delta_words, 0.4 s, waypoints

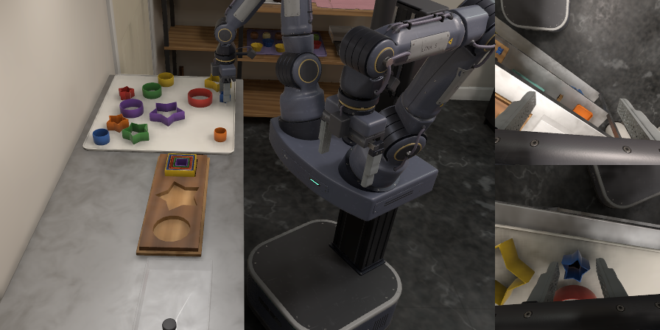R -42 801 1476, 0 100 0, 25 0 -97, 49. L 208 541 748, 0 100 0, 54 0 -84, 110. Base. Camera 833, 3 60 80, 100 -4 0

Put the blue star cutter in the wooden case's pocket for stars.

R up 1 tipaway 0 close 21 L right 0 B500500501
